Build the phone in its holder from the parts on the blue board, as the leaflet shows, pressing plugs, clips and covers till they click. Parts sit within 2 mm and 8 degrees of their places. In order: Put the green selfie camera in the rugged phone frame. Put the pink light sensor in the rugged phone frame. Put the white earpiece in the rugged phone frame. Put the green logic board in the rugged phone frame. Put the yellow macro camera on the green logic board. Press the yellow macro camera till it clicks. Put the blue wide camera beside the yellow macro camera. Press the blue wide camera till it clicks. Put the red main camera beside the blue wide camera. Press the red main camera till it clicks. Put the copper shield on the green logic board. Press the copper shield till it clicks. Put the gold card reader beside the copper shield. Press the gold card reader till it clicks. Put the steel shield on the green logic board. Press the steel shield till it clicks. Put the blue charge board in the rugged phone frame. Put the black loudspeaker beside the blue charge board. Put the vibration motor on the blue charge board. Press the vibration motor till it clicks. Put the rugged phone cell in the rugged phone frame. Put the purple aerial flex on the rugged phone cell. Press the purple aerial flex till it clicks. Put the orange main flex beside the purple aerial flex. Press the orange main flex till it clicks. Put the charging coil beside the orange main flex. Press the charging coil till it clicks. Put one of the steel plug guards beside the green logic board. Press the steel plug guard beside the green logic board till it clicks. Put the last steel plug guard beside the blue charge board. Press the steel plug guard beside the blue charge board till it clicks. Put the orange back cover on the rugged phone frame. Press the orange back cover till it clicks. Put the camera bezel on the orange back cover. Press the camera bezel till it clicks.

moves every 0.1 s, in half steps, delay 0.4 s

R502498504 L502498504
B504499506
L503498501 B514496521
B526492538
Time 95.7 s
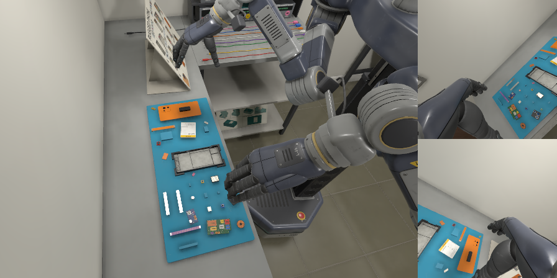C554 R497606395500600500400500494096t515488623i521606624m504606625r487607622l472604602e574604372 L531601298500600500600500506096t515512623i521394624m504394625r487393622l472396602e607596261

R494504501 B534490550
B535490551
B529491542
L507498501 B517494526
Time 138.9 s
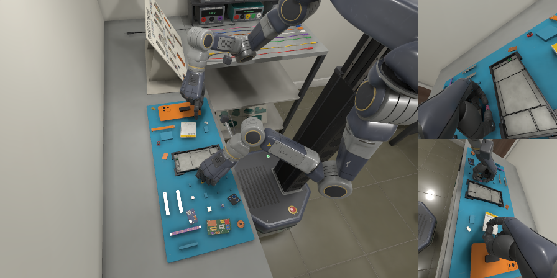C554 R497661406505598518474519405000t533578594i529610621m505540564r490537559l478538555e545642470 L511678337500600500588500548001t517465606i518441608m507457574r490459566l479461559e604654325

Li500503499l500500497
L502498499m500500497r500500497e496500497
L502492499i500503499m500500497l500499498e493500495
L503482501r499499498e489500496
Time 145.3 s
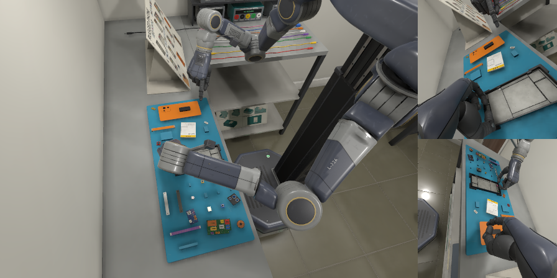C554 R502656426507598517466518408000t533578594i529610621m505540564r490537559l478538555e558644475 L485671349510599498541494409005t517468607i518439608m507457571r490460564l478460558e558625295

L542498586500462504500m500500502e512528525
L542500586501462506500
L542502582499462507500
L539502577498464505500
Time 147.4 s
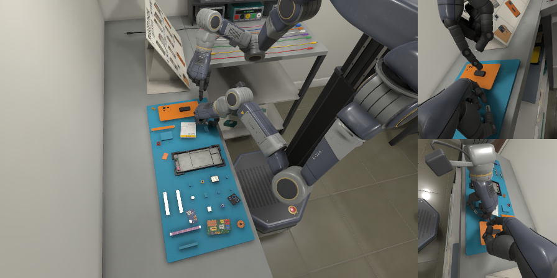C554 R502656426507598517466519408000t533578594i529610621m505540564r490537559l478538555e557644475 L506677395500600500590500456009t517471607i518436608m507457575r490460566l479461559e567644315

hold
Lt500496500i500504500
L502498499500502500500t500495500i500505500
hold
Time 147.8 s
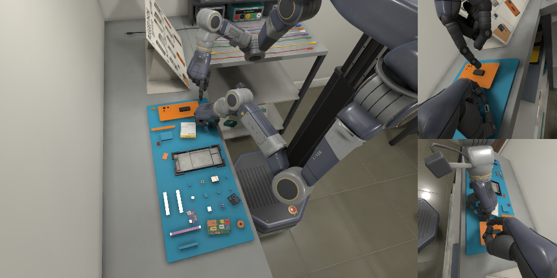C554 R502656426507598517466519408000t533578594i529610621m505540564r490537559l478538555e557644475 L506678395500600500590500456009t517471607i518436608m507457575r490460566l479461559e566643315

Li501505500
Lt500502499i500501499
Lt501501498i501502498m500500498r500500498l500500499
Lt501500498m500500497r500500497l500500497
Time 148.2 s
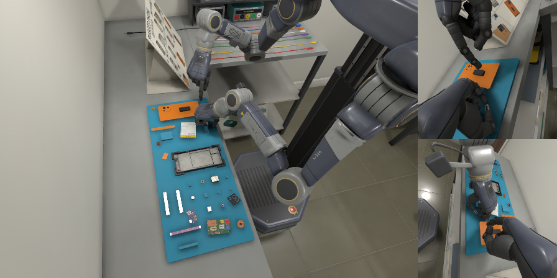C554 R502656426507598517466519408000t533578594i529610621m505540564r490537559l478538555e557644475 L506678395500600500589500455004t517467607i518439608m507457575r490460566l479461559e566643314

Lt500498499i500503499m500500497
L502498499m500500497r500500497
L502494499m500500497r500499498l501499498
L502486499r500499498
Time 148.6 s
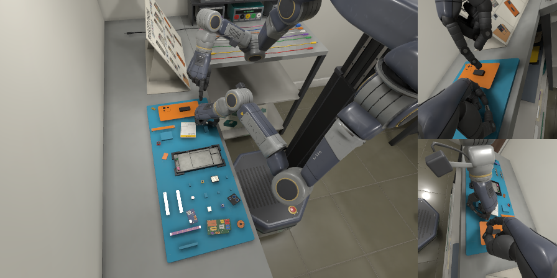C554 R502656426507598517466519408000t533578594i529610621m505540564r490537559l478538555e557644475 L506678395500600500589500455004t518468606i519441607m507457573r490460564l478461558e566643314

L502478499
L501474497m500500499
L495478485500506500500
L488486470500512500500
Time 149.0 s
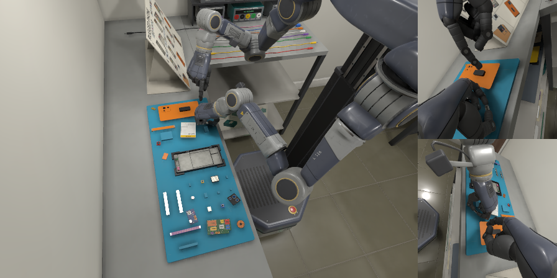C554 R502656426507598517466519408000t533578594i529610621m505540564r490537559l478538555e557644475 L506676395500600500589500455004t518467606i518441608m507457569r490459562l479460555e566643314

L477490453502520499500
L471492441502528499500
L463494429500532500500
L461496423500536500500
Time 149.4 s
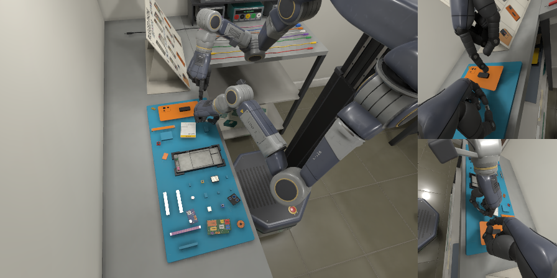C554 R502656426507598517466519408000t533578594i529610621m505540564r490537559l478538555e557644475 L505672392500600500587500451004t518467606i518441608m507457568r490459561l479460555e565641312

L459496420500538500500
L459498420500538500500
L461502419500536500500
L462504421500536500500
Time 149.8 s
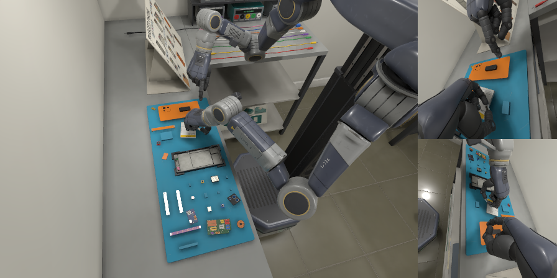C554 R502656426507598517466519408000t533578594i529610621m505540564r490537559l478538555e557644475 L498671379500600500576500435004t518467606i518441608m507457568r490459561l479460555e566638304

L465506428500534500500
L468508438501532502500
L477508451501526502500
L483508466500518500500
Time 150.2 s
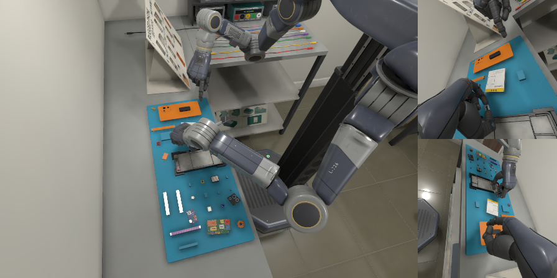C554 R502656426507598517466519408000t533578594i529610621m505540564r490537559l478538555e557644475 L489671361500600500556500417004t517467606i518441608m507457568r490459561l479460555e564630295

L491504482
hold
hold
L503504501501504502500
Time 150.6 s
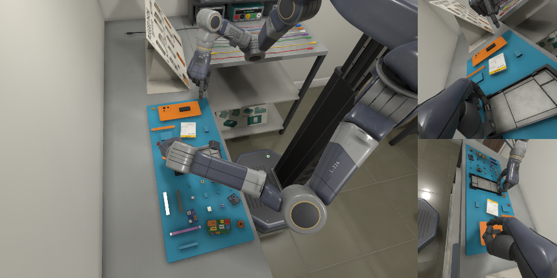C554 R502656426507598517466519408000t533578594i529610621m505540564r490537559l478538555e557644475 L482673348500600501536500407004t517467606i518441608m507457568r490459561l479460555e559625294

L503508501501508502500
L503510501501508502500
L502510499501508502500
L503508501501506502500
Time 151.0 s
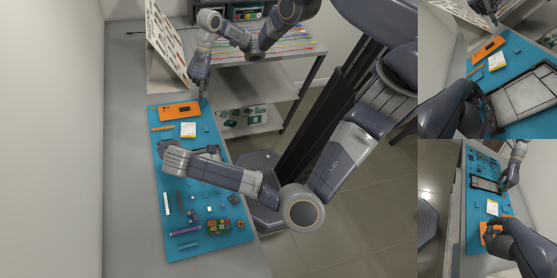C554 R502656426507598517466519408000t533578594i529610621m505540564r490537559l478538555e558644475 L481674347500600501534501406004t517467606i518441608m507457568r490459561l479460555e559625294

L503506501501504502500
hold
hold
hold
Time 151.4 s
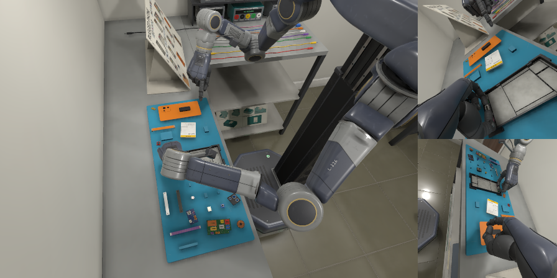C554 R502656426507598517466519408000t533578594i529610621m505540564r490537559l478538555e557644475 L481676347499600501529502404004t517467606i518441608m507457568r490459561l479460555e558625295

Lt500499500i500502499
Lt500500499i500501500
Lt500502500i500498500
Lt500503501i500497500
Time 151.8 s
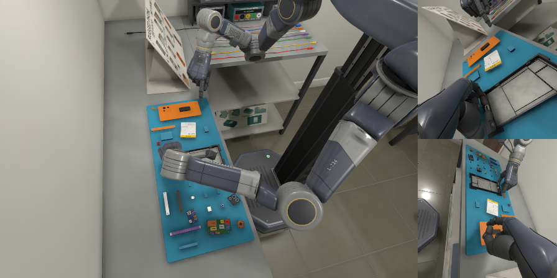C554 R502656426507598517466519408000t533578594i529610621m505540564r490537559l478538555e557644475 L481676348498600502527502404004t517467606i518440608m507457568r490459561l479460555e558626295

Lt500503501
hold
L503500496
L503494496t500503500e497492495
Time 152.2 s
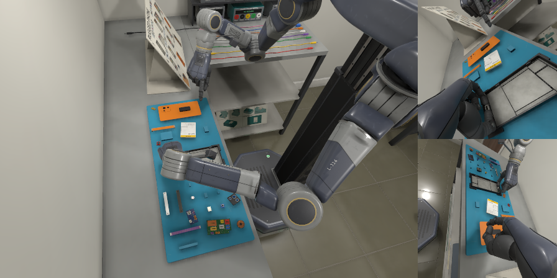C554 R502656426507598517466519408000t533578594i529610621m505540564r490537559l478538555e557644475 L481676348498600502527502404005t517468606i518439608m507457568r490459561l479460555e558626295

L503486496
L502476499t500501500i500499500m500500501r500500501l500500501
L502478499t500499500m500500503r500500502l500500502
L503488501m500500504r500501503
Lm500500504r500500502l500500502
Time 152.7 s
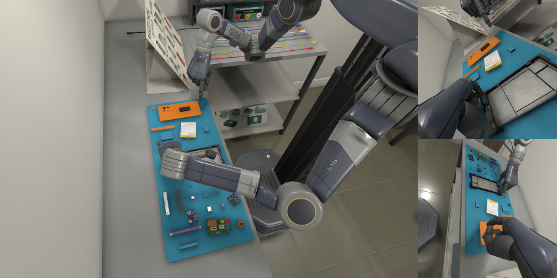C554 R502656426507598517466519408000t533578594i529610621m505540564r490537559l478538555e558644475 L481676348499600501527502404008t517470606i518438608m507457568r490459561l479460555e558624294

Lr500500502
Lr500500502l500500501
L507498492t499508501i498491500m500500501
L516494477500502500500t497514501i498486500l500501501
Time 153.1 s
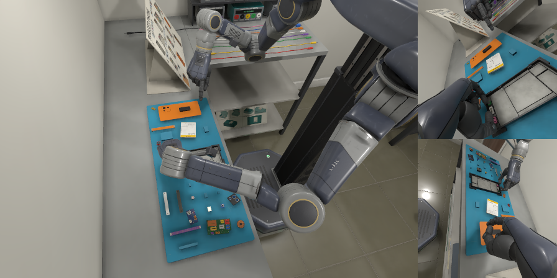C554 R502656426507598517466519408000t533578594i529610621m505540564r490537559l478538555e558644475 L481672347498600502528502404008t517470606i518437608m507457571r490460563l479460557e558624293

L527492456500504500500t497511500
L539492439500506500500t499507500
L548492426500508500500t501503500l501500501e543500466
L555494416499510498500e549498463
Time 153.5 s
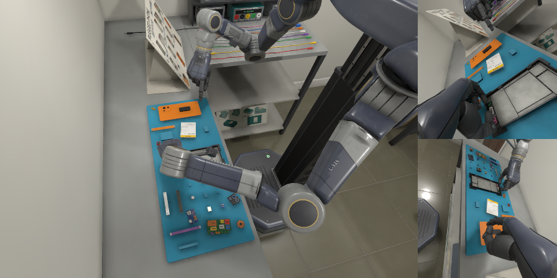C554 R502656426507598517466519408000t533578594i529610621m505540564r490537559l478538555e558644475 L482672346498600502527502404014t517473607i517432608m507457574r490460566l478460558e559624292

L556496409499510498500e551498469
L556498409499508498500e551498473
R503500501 L559500410499508498500e548496475
L559502410499510498500
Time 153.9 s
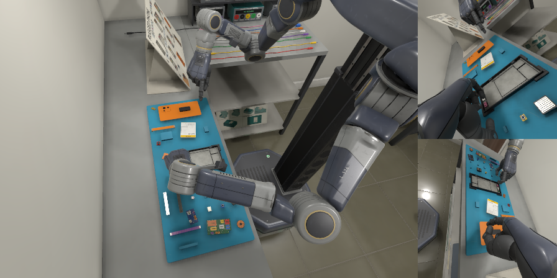C554 R502656426507598517466519408000t533578594i529610621m505540564r490537559l478538555e558644475 L489671335498600502523502403028t515483607i516423608m507457574r490460566l478461559e567625287

L554502414499510498500
L549504421497508499500
L541506433497506499500
L532506451499504498500e516490488
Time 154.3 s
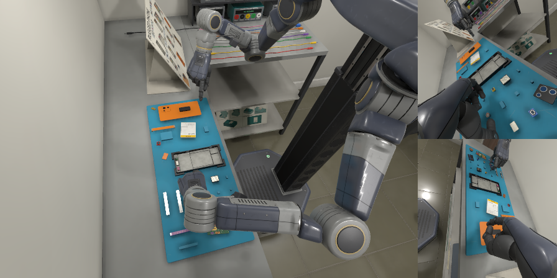C554 R502656426507598517466519408000t533578594i529610621m505540564r490537559l478538555e558644475 L503671312499600501516502401029t516484607i516423608m507457574r490460566l479461560e581625280

L521504470499504498500
hold
hold
hold
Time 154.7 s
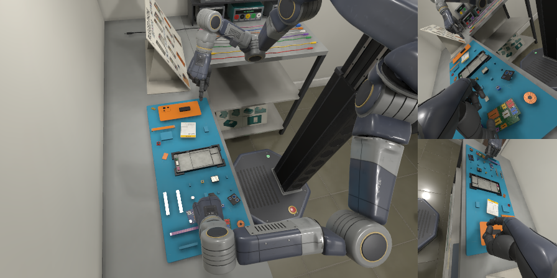C554 R502656426507598518466519408000t533578594i529610621m505540564r490537559l478538555e558644475 L513672296499600501510501401029t516484607i516423608m507457574r490460566l479461560e588624277

L501500502
L503500501
L506508504
L511514508
